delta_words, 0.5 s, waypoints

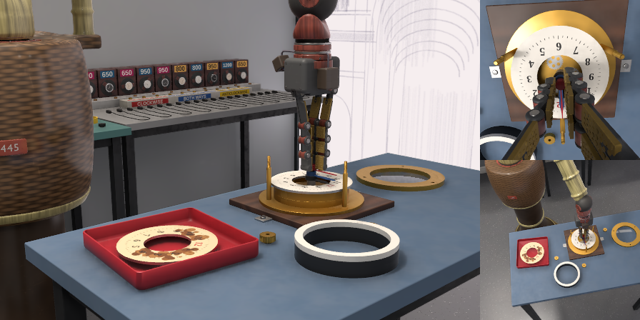R 124 247 1037, 0 100 0, 77 0 64, 11. Camera 334, 0 23 97, 100 1 0

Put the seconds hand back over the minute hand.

R down 1 away 1 ccw 1 open 15
